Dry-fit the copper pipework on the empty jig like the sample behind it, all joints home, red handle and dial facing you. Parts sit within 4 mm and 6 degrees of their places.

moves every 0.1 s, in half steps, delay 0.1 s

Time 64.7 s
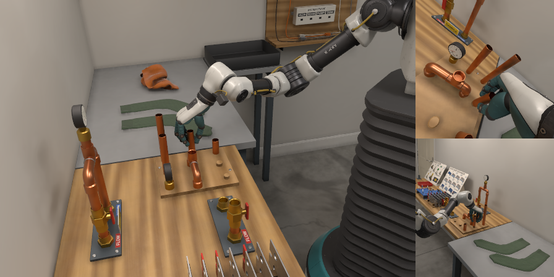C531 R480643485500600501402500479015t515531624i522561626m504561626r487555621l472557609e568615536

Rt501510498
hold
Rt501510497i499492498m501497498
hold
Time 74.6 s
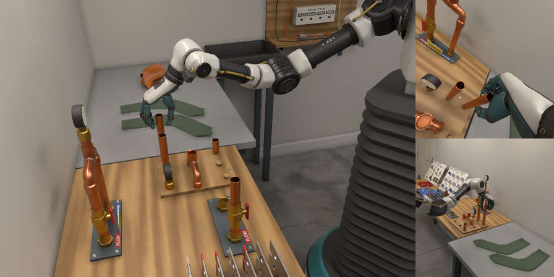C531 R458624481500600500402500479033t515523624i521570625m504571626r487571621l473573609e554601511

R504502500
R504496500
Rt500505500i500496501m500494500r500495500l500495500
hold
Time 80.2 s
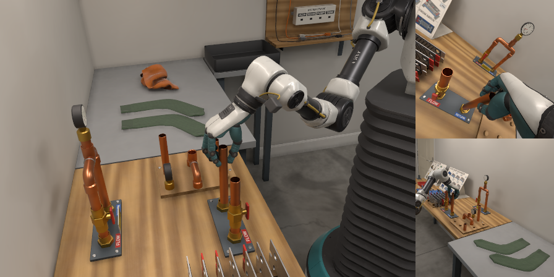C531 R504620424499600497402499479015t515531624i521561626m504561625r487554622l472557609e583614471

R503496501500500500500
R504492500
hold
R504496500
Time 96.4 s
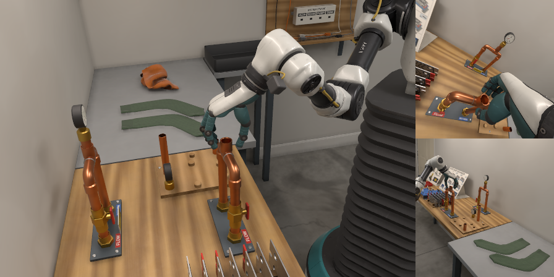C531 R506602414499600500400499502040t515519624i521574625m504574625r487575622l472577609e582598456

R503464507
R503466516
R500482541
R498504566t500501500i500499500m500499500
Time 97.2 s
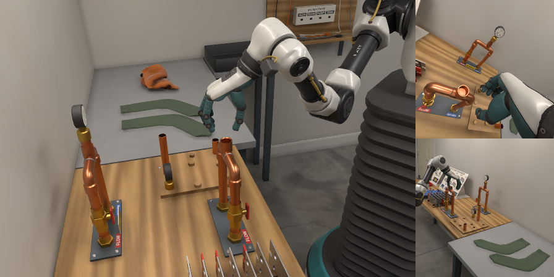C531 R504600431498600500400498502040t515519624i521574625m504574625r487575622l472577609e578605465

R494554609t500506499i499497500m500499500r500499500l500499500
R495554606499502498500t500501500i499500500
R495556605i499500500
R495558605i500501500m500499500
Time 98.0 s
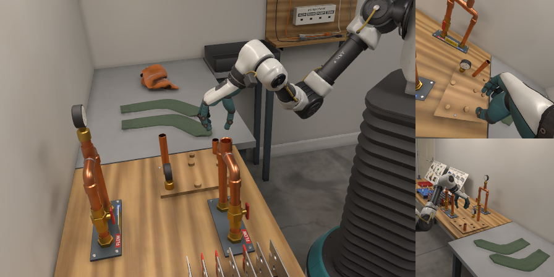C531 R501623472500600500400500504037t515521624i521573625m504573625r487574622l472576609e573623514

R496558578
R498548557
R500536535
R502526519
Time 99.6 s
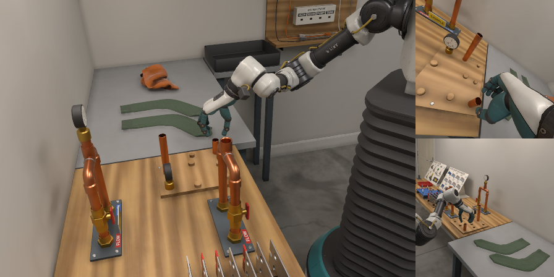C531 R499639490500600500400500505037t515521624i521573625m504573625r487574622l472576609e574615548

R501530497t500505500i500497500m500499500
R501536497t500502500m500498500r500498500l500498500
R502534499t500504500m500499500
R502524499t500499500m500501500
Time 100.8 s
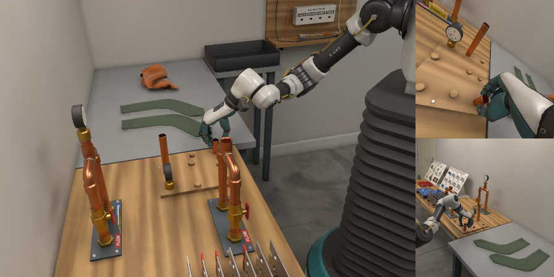C531 R499648490500600500400500505023t515527624i521565625m504566625r487566622l472568609e579620545

Rt500504500i500495500m500496500r500495500l501494500
Rt500501500m500496500r500495500l501494500
Rt500499500i500500499m500496500r500495500l500494500
Rm500495500r500495500l500494500
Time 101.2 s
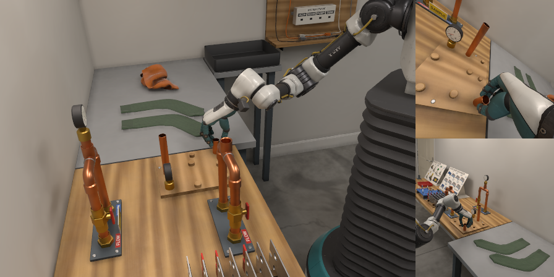C531 R499648490500600500400500505017t515529625i521562626m504561625r487559622l473560610e579620545

Rt500504499i500497499m500501500l500499500
Rt500509498i500494499m500501499
hold
R502494499m500498499
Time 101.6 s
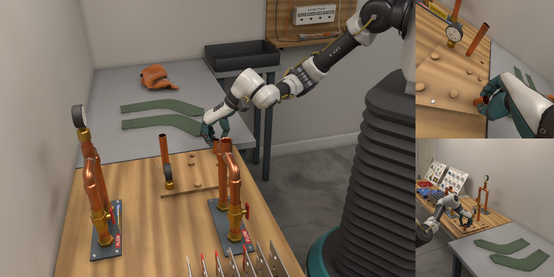C531 R499648490500600500400500505016t515530624i521561625m504562625r487555622l473557610e579620545

R502484499t501508498
R502474499i500494498
R502466499
R502466499i499493498
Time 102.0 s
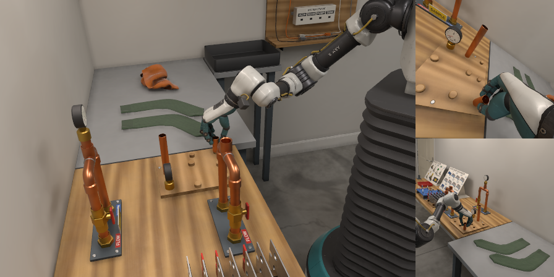C531 R499646490500600500400500505015t515531624i521561625m504561625r487555622l472557610e578619546

R502476499t501508498
Rt501509498m500497499
hold
hold
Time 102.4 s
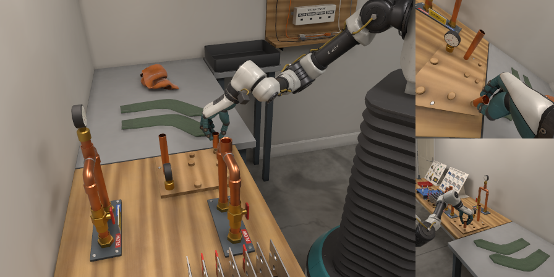C531 R499642490500600500400500505015t515531624i521561625m504561625r487555622l472557610e576617547

R502482495i500493498
R502464488t502510497
R505438470
R507422449
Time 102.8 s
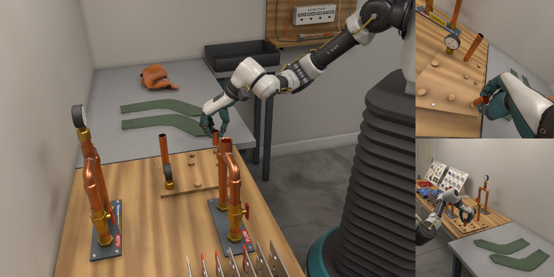C531 R499638489500600500400500505015t515531624i521561626m504561625r487555622l472557610e575617546

R508410427
R508410412i499492497
R509412403t501510497
R511416399
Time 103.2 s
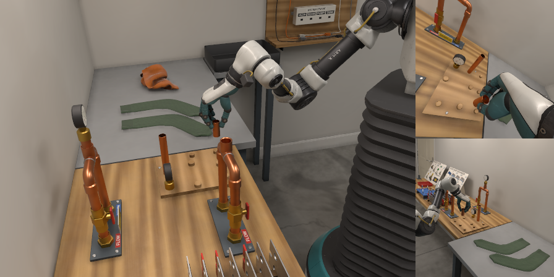C531 R500622475500600500400500505015t516531624i521561625m504561625r487555622l472557610e572621523

R511420399502500499500i500492498
R513422399
R513426397
R513428397
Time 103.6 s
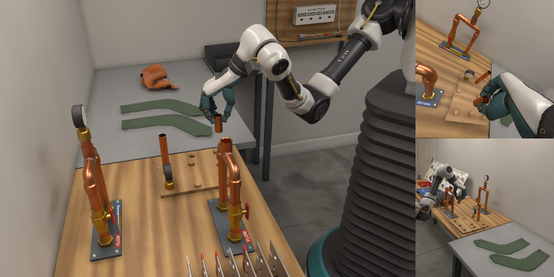C531 R502608455501600501400501505015t516531624i521561626m504561625r487555622l472557610e572617490

R512430395
R513432392
R512438391
R511442393500500500500
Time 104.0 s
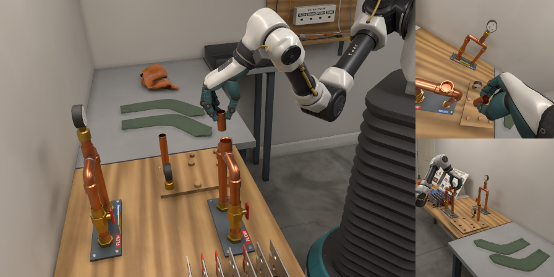C531 R504595435501600501400501505015t516531624i521561626m504561625r487555622l472557610e574604467

R512454406
R510466422
R508486447
R507498465
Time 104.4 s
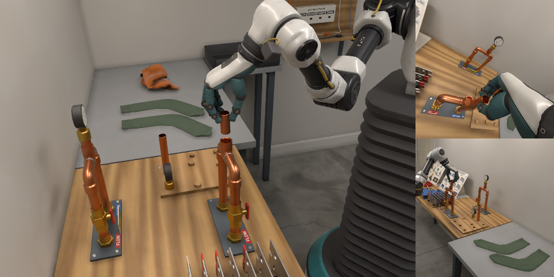C531 R505587417501600502400501505015t516531624i521561626m504561625r487555622l472557610e578590454

R504502483
R504500494
hold
hold
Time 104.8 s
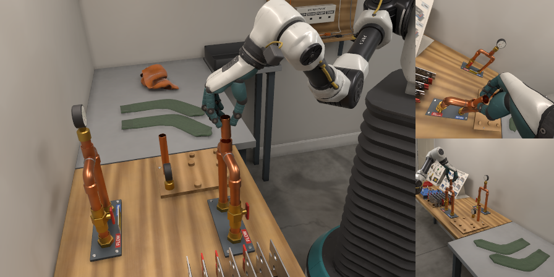C531 R505588414501600501400501505015t516531624i521561626m504561625r487555622l472557610e579587452

Rt500510498i499491497
hold
hold
R502498499
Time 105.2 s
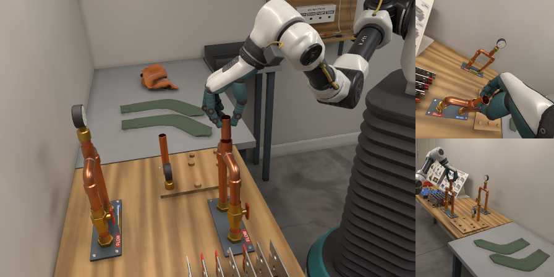C531 R505588414501600501400501505015t515531624i521560626m504561625r487555622l472557610e579588453

R502502499
R502508499
R504510498
R504510498
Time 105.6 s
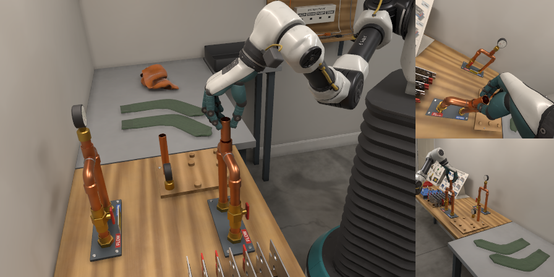C531 R505590414501600501400501505015t515531625i521560626m504561625r487555622l472557610e579588453

R504508498
R504508500498500501500
R505508502
R505510502497500503500
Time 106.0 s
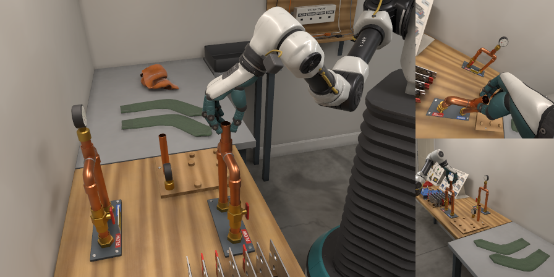C531 R505592414501600500400501505015t515531625i521560626m504561625r487555622l472557610e579590453

R503510503495500504500
R505508502
R505504502496500502500
hold
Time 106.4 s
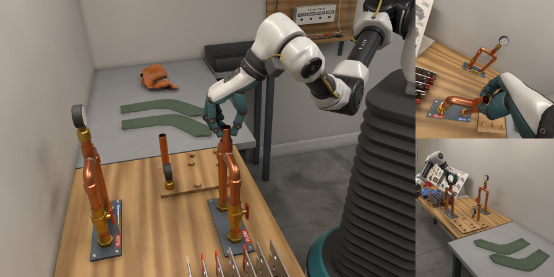C531 R506594414499600498400499505015t515531625i521560626m504561625r487555622l472557610e580593454

hold
hold
Rt502510497m500499500
hold
hold
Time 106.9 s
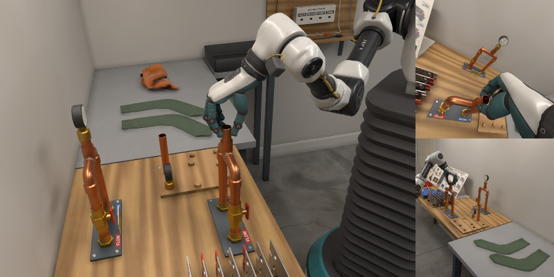C531 R506594414499600497400499505015t515531624i521560626m504561625r487555622l472557610e581594454

hold
Rt501505499i500495499
Rt500501500i500499500m500499500
Rt500498500i500502500m500502500r500502500l500502500
Rt500496500i500504500m500504500r500505500l500505500
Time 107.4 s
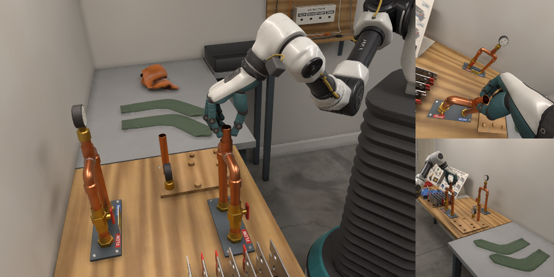C531 R506594414499600497400499505016t515530625i521561626m504561625r487555622l472558610e581594454

Rt500491500i500510500m500510500r500514500l500513500
Ri500510500r500512500l500511500
Rt500496500i500506500r500510500l501509500
Rr500505500l500506499
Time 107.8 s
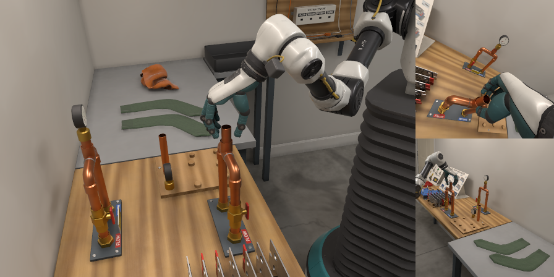C531 R506595414499600497400499505034t515522625i521571626m504571625r487568622l472570610e581594454

hold
Rl500502500
R502490499r500501500l500501500
R502476499
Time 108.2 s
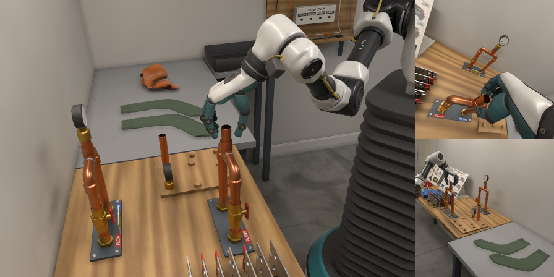C531 R506595414499600497400499505035t515522624i521572626m504571625r487571622l473574609e581594454

R501458502t500499500m500501500r500501500
R498440505
R487440514500498500500
R465456530500496500500
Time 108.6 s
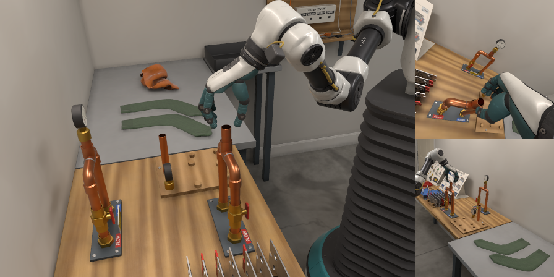C531 R505587414499600497400499505036t515522624i521572626m504572625r487572622l473575609e579590453

R444488548502494499500
R426518562502490499500
R420542567502488499500
R420558567501486502500
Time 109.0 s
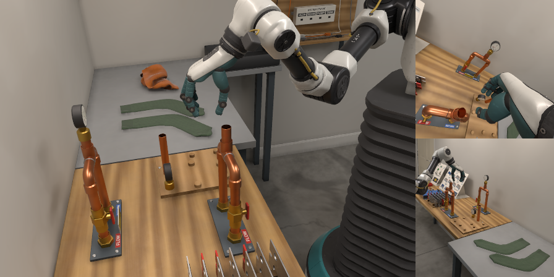C531 R493586424500600498400500500036t515521624i521572626m504572625r487573622l473575609e571587458

R425568563501484502500
R428576561501484502500
R433582557502484499500
R440588552502484499500
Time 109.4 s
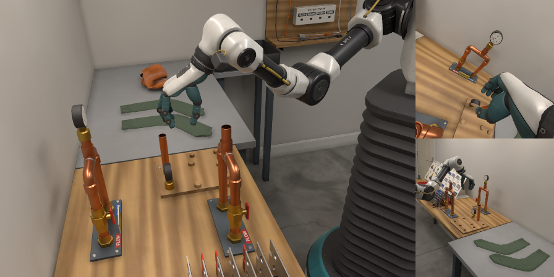C531 R478600436500600499401500490036t515521624i521572626m504572625r487573622l473575609e563592471

R446592547501486502500
R454600541501488502500
R466596532501490502500
R478582520
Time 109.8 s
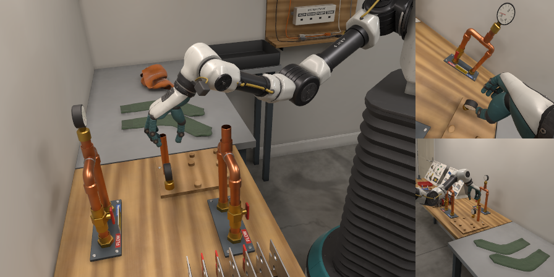C531 R467619445500600500402500481036t515521624i521572626m504572625r487573622l473575609e560597482

R489560511
R499538503
R503522501500500500500
hold
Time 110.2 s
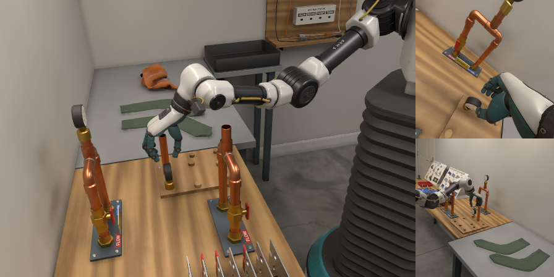C531 R465630447500600500402500479036t515521624i521572626m504572625r487573622l473575609e560600485

hold
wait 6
R504506500t500501500m500499500r500499500l500499500
R504516498i500498500r500498500l500498500
R504530498t500506499i500496499m500498500
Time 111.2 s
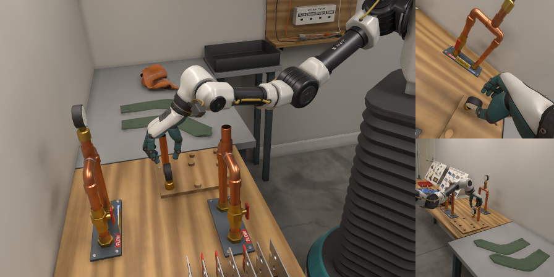C531 R465632447500600500402500479036t515521624i521572626m504572625r487572622l472574609e560601485

R504534498t500501500i500498500m500499500r500498500l500498500
R504532500t500504499i500497499m500499499
R503524501t500499500i500501500m500499500
R503510501m500499500
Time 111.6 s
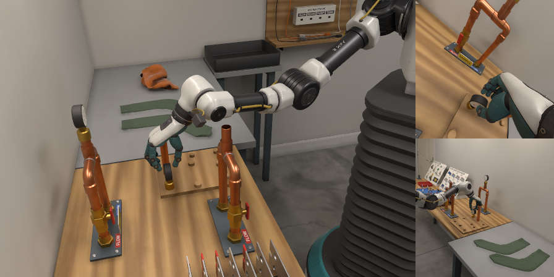C531 R465639446500600501402501479030t515525624i521569625m504571625r487570622l472572609e561602485

hold
hold
Rt500504500i500495500m500495500r500495500l500495500
hold
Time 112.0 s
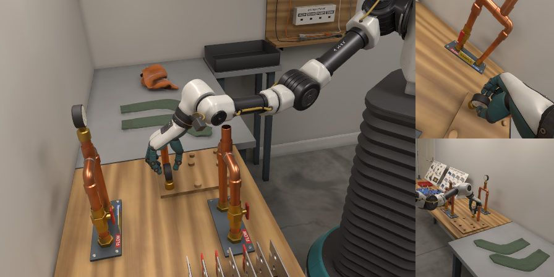C531 R465641446500600500402500479031t515524624i521569625m504570625r487570622l472572609e561603485

Ri500495500m500495500r500494500l500495500
Rt500503500i500495500m500495500r500494500l500495500
Rt500503500i500495500m500495500r500494500l500495500
Ri500495500m500495500r500494500l500495500
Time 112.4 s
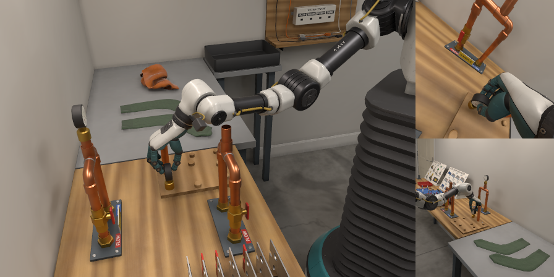C531 R465641446500600500402500479019t515529624i521563626m504563625r487562622l472565609e561603485

Rt500501500i500499500m500500499l500495500
Rt500505499i500498499m500500499
Rt501510497i500496498m500499499
hold
